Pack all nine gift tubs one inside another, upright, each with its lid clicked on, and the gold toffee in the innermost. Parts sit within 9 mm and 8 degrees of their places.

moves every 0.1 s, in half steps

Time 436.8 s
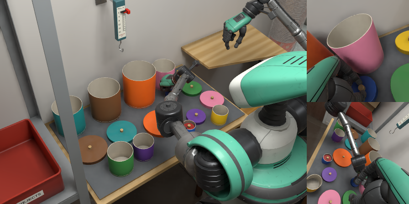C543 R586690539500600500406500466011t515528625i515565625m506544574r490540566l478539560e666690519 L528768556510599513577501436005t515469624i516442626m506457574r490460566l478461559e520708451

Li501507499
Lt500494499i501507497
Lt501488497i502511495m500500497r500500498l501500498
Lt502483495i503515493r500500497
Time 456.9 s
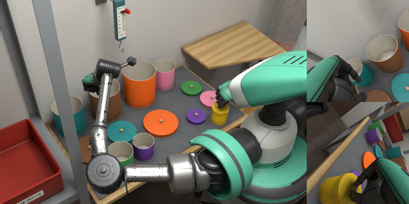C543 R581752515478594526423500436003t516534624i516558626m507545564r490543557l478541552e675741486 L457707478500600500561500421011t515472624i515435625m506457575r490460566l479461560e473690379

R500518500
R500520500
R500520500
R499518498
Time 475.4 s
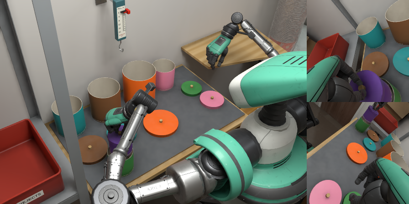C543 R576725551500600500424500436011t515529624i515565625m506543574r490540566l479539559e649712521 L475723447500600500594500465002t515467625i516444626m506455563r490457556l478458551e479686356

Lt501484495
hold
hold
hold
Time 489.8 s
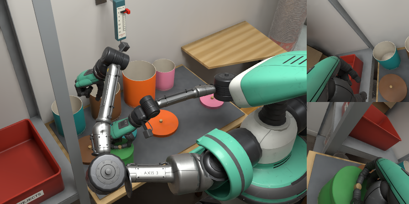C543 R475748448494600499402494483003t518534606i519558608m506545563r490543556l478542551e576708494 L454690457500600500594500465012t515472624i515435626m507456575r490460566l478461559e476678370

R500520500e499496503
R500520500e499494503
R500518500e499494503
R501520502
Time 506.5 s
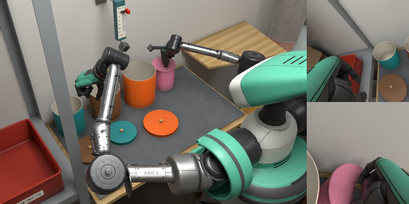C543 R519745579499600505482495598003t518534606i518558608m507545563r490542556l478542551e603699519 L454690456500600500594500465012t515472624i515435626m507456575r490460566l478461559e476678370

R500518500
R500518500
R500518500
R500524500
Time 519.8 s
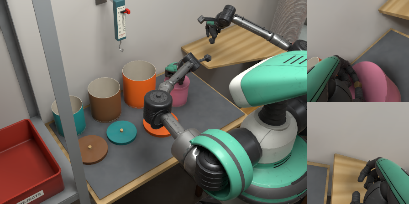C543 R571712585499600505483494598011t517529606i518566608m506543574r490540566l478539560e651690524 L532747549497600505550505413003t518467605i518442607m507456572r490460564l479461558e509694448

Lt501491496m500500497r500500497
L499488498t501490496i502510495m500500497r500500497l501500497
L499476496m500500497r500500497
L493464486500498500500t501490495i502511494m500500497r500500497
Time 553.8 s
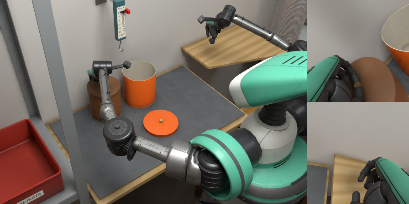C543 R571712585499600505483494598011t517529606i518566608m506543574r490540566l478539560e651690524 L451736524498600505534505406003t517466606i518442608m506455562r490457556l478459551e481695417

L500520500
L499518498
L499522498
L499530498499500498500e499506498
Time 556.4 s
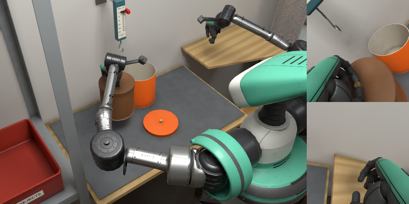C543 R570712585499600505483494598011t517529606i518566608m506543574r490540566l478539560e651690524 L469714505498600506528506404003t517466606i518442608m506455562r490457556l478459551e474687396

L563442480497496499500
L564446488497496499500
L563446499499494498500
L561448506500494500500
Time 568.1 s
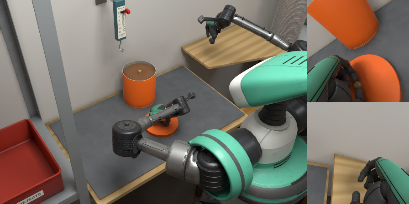C543 R571712585499600505483494598011t517529606i518566608m506543574r490540566l478539560e651690524 L514773507496600503576505436005t517468606i518439608m506457574r490460566l478461559e485704423

Li501505500
Lt500503500i500505500
Lt500499499i500503498
Lt501492496i501507495m500500498r500500498l501500498
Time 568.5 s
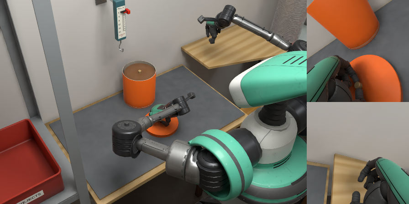C543 R571712585499600505483494598011t517529606i518566608m506543574r490540566l478539560e651690524 L514773507496600503576505436004t517469606i518443608m506457574r490460566l478461559e485703423

Lt501486494i502510493m500500497r500500497
L502498499t501486493i502511493m500500497l501499497
L500484500t502485493i503514493m500500497r500500497e498486501
L500466500t501490495i502510495m500500497r500500497l501500498e496478499
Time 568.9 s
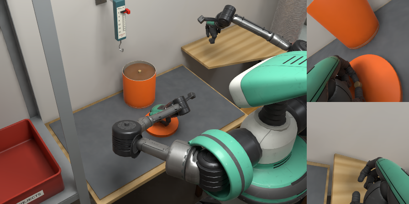C543 R571712585499600505483494598011t517529606i518566608m506543574r490540566l478539560e651690524 L514772506496600503576505436002t517466606i518443608m506457571r490460563l479460556e485703423

L499438503t501494497i502507497m500500497l500500498e492468496
L501418502i501507496m500500497r500500497l500500498e492464496
L499398504m500500497l500500498e492454496
L500390506t500492496i501508495m500500497r500499497l500499498e495452498
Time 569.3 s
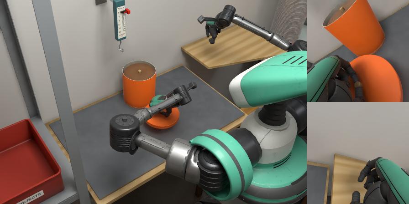C543 R571712585499600505483494598011t517529606i518566608m506543574r490540566l478539560e651690524 L514756507496600504576505436002t518466606i518443608m506457567r490460560l479460554e483695422

L501384510t501491495i502509494m500500497l500499498e498450501
L501384515t501489495i502511494m500499498r500499498l500499498e505450507
L500388523t501488494i502512493m500499498r500499498e512450515
L499394534m500499499l500499499
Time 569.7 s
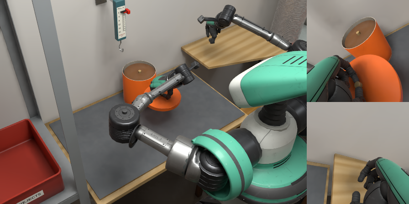C543 R571712585499600506483494598011t517529606i518566608m506543574r490540566l478539560e651690524 L514732510496600503576505436002t518466606i518443608m506456564r490459557l478459552e484685423

L498422560t501492496i502508495m500499499r500499499l500499499
L494454585t500494497i501507496r499498499
L483486602
L467508605t501492496i502509495e550504557
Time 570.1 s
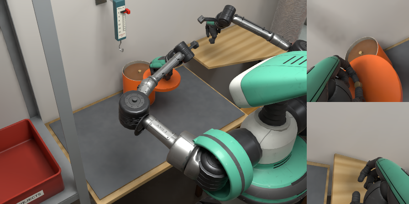C543 R571712585499600506483494598011t517529606i518566608m506543574r490540566l478539560e651690524 L512721526497600502576504436003t517466606i518443608m506455563r490457556l478458551e492681433

L446520598t501490495i502510494e548508551
L428520585t501489494i502511493
L418518569t501487493i502513492
L418518555t501486492i503514491
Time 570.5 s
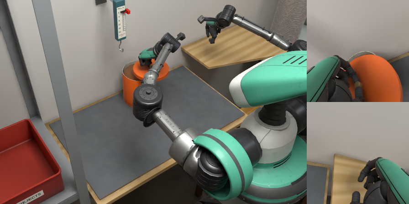C543 R571712585499600506483494598011t517529606i518566608m506543574r490540566l478539560e651690524 L499725544497600502576503435003t518466606i518443608m506455563r490457556l478458551e502683443

L430512542503500503500
L448510527t502486492
L473506514
hold
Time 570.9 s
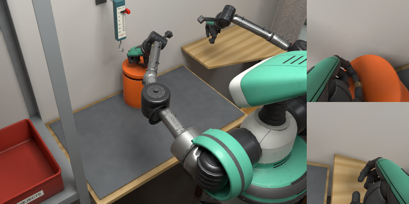C543 R571712585499600505483494598011t517529606i518566608m506543574r490540566l478539560e651690524 L489727550497600502576504435002t517466606i519443608m506455563r490457556l478458551e507685447

L498500501t502490495i502511494
Lt501494497i501507496
L497502499
L497508499
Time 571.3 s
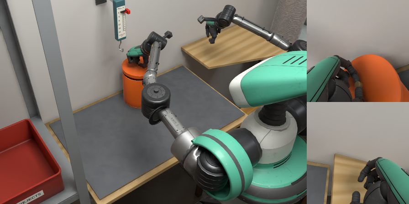C543 R571712585499600505483494598011t517529606i518566608m506543574r490540566l478539560e651690524 L488727550496600503576505435003t517466606i519443608m506455563r490457556l478458551e507686447

L497514497
L499518496
L499518496
L499518498
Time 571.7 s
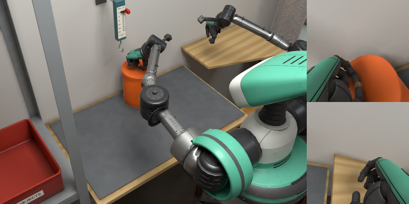C543 R571712585499600505483494598011t517529606i518566608m506543574r490540566l478539560e651690524 L488731550496600503576505435003t517466606i519443608m506455563r490457556l478458551e506687446

L500518500
L501518502
L500518500
L500520500
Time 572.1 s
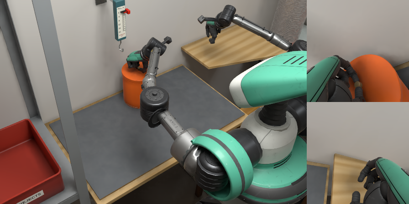C543 R571712585499600506483494598011t517529606i518566608m506543574r490540566l478539560e651690524 L488734550496600503576505435003t517466606i519442608m506455563r490457556l478458551e506689446

L500526500t501493497i501508496
L500532500t501492497i501510495
L498536501t501491496i502512494
L498536501t502489495i503513494
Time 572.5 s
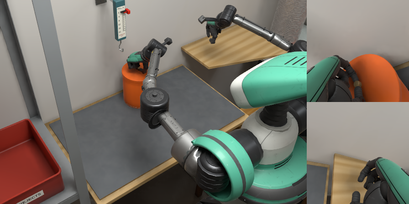C543 R571712584499600506483494598011t517529606i518566608m506543574r490540566l478539560e651690524 L488734549495600504576506435002t517466605i518441607m506455563r490457556l478458551e506690446

Lt502488495i503515493
Lt501487494
L499534504497500499500
hold
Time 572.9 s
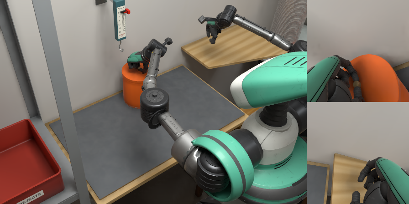C543 R571712584499600506483494598011t517529606i518566608m506543574r490540566l478539560e651690524 L489734550495600505576507435002t516465604i519441607m506455563r490457556l478458551e506690446

L496524499e500500500
L494514500
L494506500
L496498499
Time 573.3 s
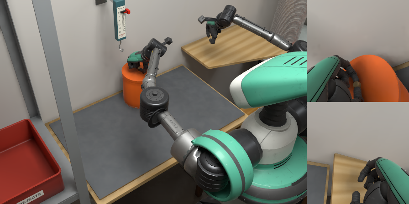C543 R571712585499600506483494598011t517529606i518566608m506543574r490540566l478539560e651690524 L489734550496600504576506435002t515466605i519442608m506455563r490457556l478458551e506688446

L495492498
L496488499
L497488499t503486492i503514491
hold
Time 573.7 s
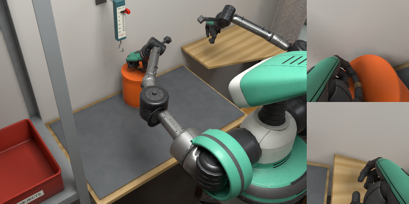C543 R570712585499600505483495598011t517529606i518566608m506543574r490540566l478539560e651690524 L488733550496600503576505436002t517466606i518443609m506455563r490457556l478458551e506688446

hold
hold
hold
hold
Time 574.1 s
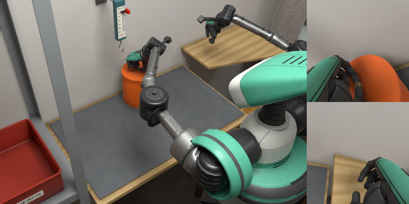C543 R570712585499600505483494598011t517529606i518566608m506543574r490540566l478539560e651690524 L488733550496600503576505436002t517466607i518443609m506455563r490457556l478458551e506688446

hold
L501494497
L501498497
L501504497t501489494i502511493
Lt500496498i501504498
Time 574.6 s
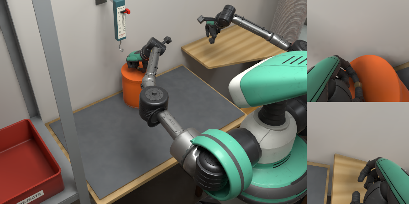C543 R570712585499600505483494598011t517529606i518566608m506543574r490540566l478539560e651690524 L488734550496600503576505436002t517466606i518443609m506455563r490457556l478458551e506688446

Lt500501500i500499500
L502502499t500502500
Lt500503500i500498500
Lt500503501i500498500
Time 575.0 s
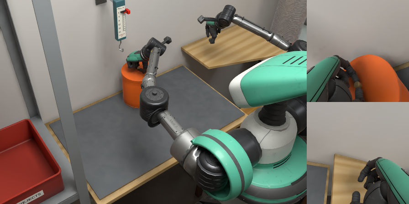C543 R571712585499600505483494598011t517529606i518566608m506543574r490540566l478539560e651690524 L488734550496600503576505436006t517469606i518441609m506455563r490457556l478458551e506688446

Lt500505500i499493499m500501502r500501501l500501501
Li499492499m500501505r500501502
Lt500504500i499494499m500502507r500502506l501502505
Li500499500m500501507r500501504l501501503
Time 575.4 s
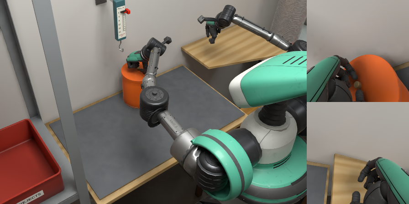C543 R571712585499600505483494598011t517529606i518566608m506543574r490540566l478539560e651690524 L488734550496600503576505436013t517472606i517433608m506457569r490459560l478460554e506688446

L499498498m500500506l501501506
L500486500t500502501r500502503
L502470499t500506501i499497500m500500503r500502503l500501504
L513452495t499509501i499491500r500501503l500500502
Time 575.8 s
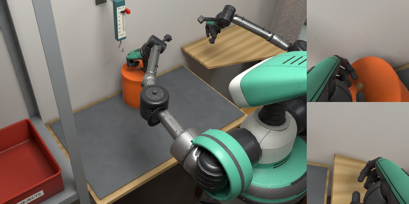C543 R571712585499600505483494598011t517529606i518566608m506543574r490540566l478539560e651690524 L488730550496600503576505436017t517476607i517432608m506457574r490461563l478461559e506687446

L525444487t498511502i498487501m500500501
L549448472t499508501r500499502l501500501
L569458454e467472472
L561464434t500501500e456470460
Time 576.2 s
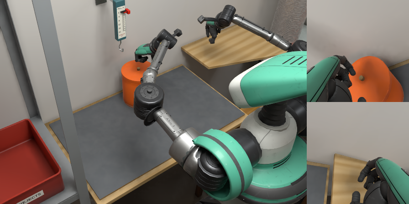C543 R571712585499600505483495598011t517529606i518566608m506543574r490540566l478539560e651690524 L499720543495600504576506436032t516486608i516421609m506457574r490460565l479461560e501682442

L539466418
L510466414
L488480417
L478484438
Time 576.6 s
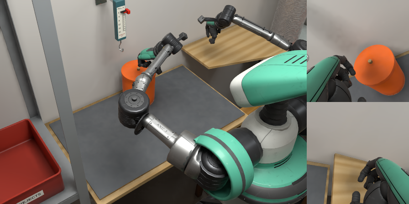C543 R571712585499600505483494598011t517529606i518566608m506543574r490540566l478539560e651689524 L500714526495600505576507436032t516486608i516421609m506457574r490460565l479461560e490678431

L480490456
L488496477
hold
hold
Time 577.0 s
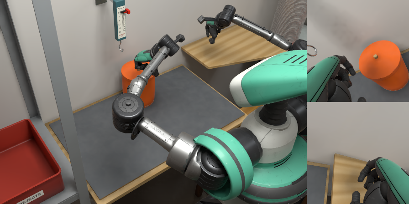C543 R571712585499600505483494598011t517529606i518566608m506543574r490540566l478539560e651689524 L498713522496600504576506436032t516486608i516421609m506457574r490460565l479461560e486678425

hold
hold
hold
hold
